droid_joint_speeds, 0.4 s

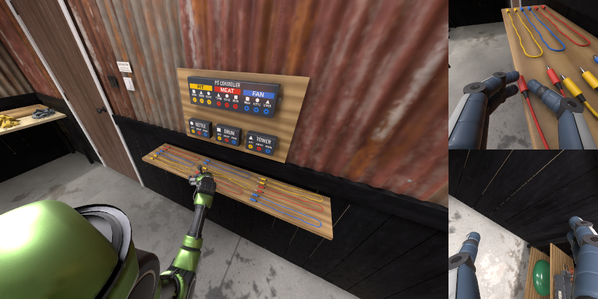R joints 6 -40 132 18 -63 27, 383 -244 738, 85 -24 -47, 23 -63 74, 126, tips 0 -75 146, 12 74 147, -12 74 147. L joints 14 8 108 -21 -54 124, 594 499 874, 19 87 -46, 96 -27 -11, 12, tips 0 15 145, 12 -14 146, -12 -14 146. Torso joints 491. Base. Head 27 34. Camera 110 41 1515, 73 38 -57, 46 -89 0

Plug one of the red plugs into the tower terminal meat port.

[0.00, 0.00, 0.00, 0.00, 0.00, 0.00, 0.00, 0.000, 0.000, 0.000, 0.000, 0.000, 0.000, 0.000, 0.000, 0.000, 0.00, 0.00, 0.00, 0.00, 0.00, 0.00, 0.98, 0.000, -0.013, 0.000, 0.000, 0.012, 0.001, 0.000, 0.011, 0.001, 0.000, 0.000, 0.000, 0.000, 0.00, 0.00]
